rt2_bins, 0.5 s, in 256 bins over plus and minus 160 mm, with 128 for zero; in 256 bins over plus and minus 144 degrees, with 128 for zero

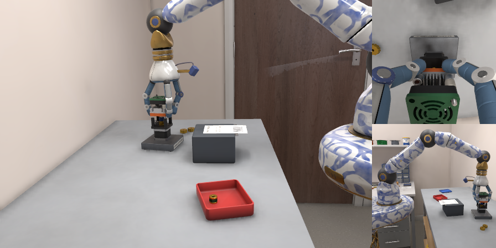R 516 -332 110, -3 1 -100, 90 45 -2, 48, tips 0 -21 148, 18 10 148, -47 27 148. Base. Camera 699 593 322, -24 -94 -26, -97 26 -4

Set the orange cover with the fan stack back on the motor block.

0 128 128 123 128 128 128 196 128 128 128 128 128 128 128 128 128 128 128 128
